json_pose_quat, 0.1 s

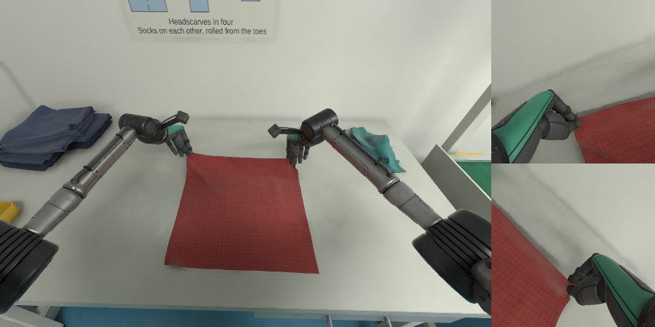R 655 -150 833, -7 0 -100, 99 7 -7, 0, tips 15 44 124, 22 53 126, 3 50 126, -13 47 122, -27 48 109. L 684 186 847, 3 -31 -95, -100 -6 -1, 0, tips 12 -46 123, 21 -44 123, 6 -51 128, -13 -47 121, -28 -49 110. Base. Head 0 38. Camera 131 0 1324, 72 0 -69, 0 -100 0
{"right": {"position": [0.655, -0.150, 0.833], "rotation": [0.026, -0.681, -0.731, 0.025], "gripper": 0.000, "thumb": [0.015, 0.044, 0.124], "index": [0.022, 0.053, 0.126], "middle": [0.003, 0.050, 0.126], "ring": [-0.013, 0.047, 0.122], "little": [-0.027, 0.048, 0.109]}, "left": {"position": [0.684, 0.186, 0.847], "rotation": [0.104, 0.718, -0.678, 0.119], "gripper": 0.000, "thumb": [0.012, -0.046, 0.123], "index": [0.021, -0.044, 0.123], "middle": [0.006, -0.051, 0.128], "ring": [-0.013, -0.047, 0.121], "little": [-0.028, -0.049, 0.110]}, "base": [0.000, 0.000, 0.000], "head": [-0.001, 0.661]}

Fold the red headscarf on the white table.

{"right": {"position": [0.634, -0.151, 0.857], "rotation": [0.016, -0.681, -0.732, 0.016], "thumb": [0.019, 0.073, 0.107], "index": [0.019, 0.031, 0.117], "middle": [0.005, 0.038, 0.120]}, "left": {"position": [0.661, 0.186, 0.872], "rotation": [0.099, 0.717, -0.679, 0.124], "thumb": [0.019, -0.075, 0.108], "index": [0.019, -0.031, 0.117], "middle": [0.005, -0.037, 0.120]}}
